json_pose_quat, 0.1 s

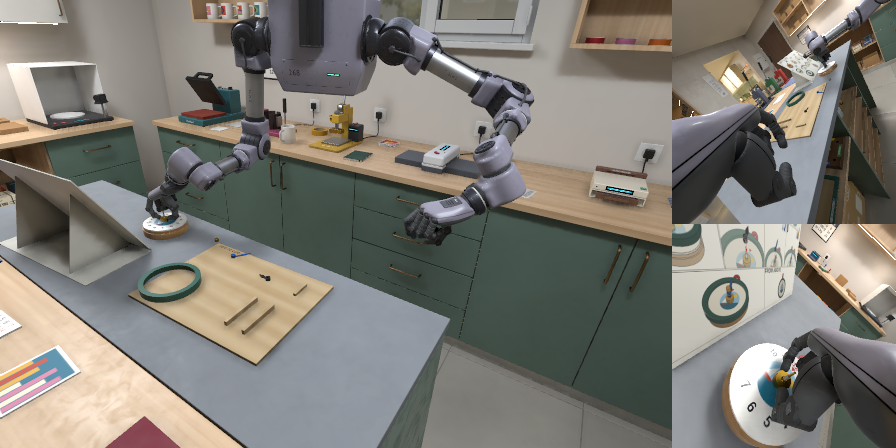R 336 -408 917, 0 0 -100, -3 -100 0, 12, tips 15 28 108, 22 64 110, 5 45 62, -12 43 56, -28 40 51. L 379 381 1023, 14 -31 -94, -40 85 -34, 10, tips 15 -29 108, 22 -64 109, 5 -44 74, -11 -40 66, -27 -38 59. Base. Camera 1157 434 1453, -84 -28 -46, -33 94 2
{"right": {"position": [0.336, -0.408, 0.917], "rotation": [0.002, -1.000, 0.016, 0.002], "gripper": 0.012, "thumb": [0.015, 0.028, 0.108], "index": [0.022, 0.064, 0.110], "middle": [0.005, 0.045, 0.062], "ring": [-0.012, 0.043, 0.056], "little": [-0.028, 0.040, 0.051]}, "left": {"position": [0.379, 0.381, 1.023], "rotation": [0.036, -0.213, 0.962, -0.167], "gripper": 0.010, "thumb": [0.015, -0.029, 0.108], "index": [0.022, -0.064, 0.109], "middle": [0.005, -0.044, 0.074], "ring": [-0.011, -0.040, 0.066], "little": [-0.027, -0.038, 0.059]}, "base": [0.000, 0.000, 0.000]}

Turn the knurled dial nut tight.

{"right": {"position": [0.337, -0.411, 0.918], "rotation": [0.000, -0.973, -0.231, -0.001], "gripper": 0.017, "thumb": [0.015, 0.022, 0.109], "index": [0.023, 0.069, 0.110], "middle": [0.005, 0.045, 0.063], "ring": [-0.012, 0.042, 0.056], "little": [-0.027, 0.040, 0.051]}, "left": {"position": [0.380, 0.381, 1.023], "index": [0.022, -0.063, 0.109], "ring": [-0.011, -0.039, 0.066]}}
